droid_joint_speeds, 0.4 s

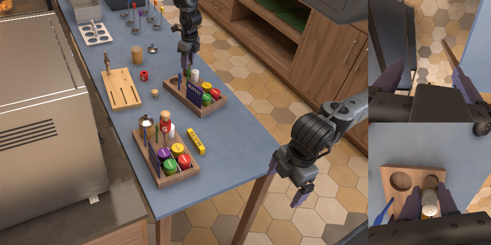R joints 54 76 -114 110 -34 -25 -10, 228 -414 92, 0 0 -100, -84 -54 0, 33. L joints -29 -5 10 129 4 -99 -15, 254 298 179, 0 0 -100, 0 -100 0, 94. Torso joints 627. Base. Camera 698 591 851, -30 -64 -71, -92 38 5

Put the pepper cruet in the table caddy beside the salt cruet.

[-0.04, -0.02, -0.02, -0.03, 0.07, 0.00, -0.03, 1.00, 0.00, 0.00, 0.00, 0.00, 0.00, 0.00, 0.00, 0.00, 0.000, 0.000, 0.000, 0.000]
